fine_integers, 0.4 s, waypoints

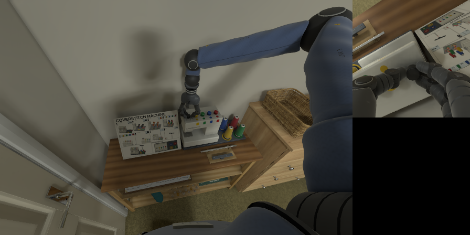R 720 -236 273, 1 0 -100, 55 84 0, 16, tips 0 -19 176, 15 18 178, -15 19 178. Base. Camera 137 -24 877, 68 -15 -71, -22 -98 0
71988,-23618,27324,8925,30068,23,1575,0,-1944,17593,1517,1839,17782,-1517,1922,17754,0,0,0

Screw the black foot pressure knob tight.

71877,-23402,27372,19861,24319,62,109,0,-969,17216,1517,1140,17499,-1517,1197,17518,2,3,-1
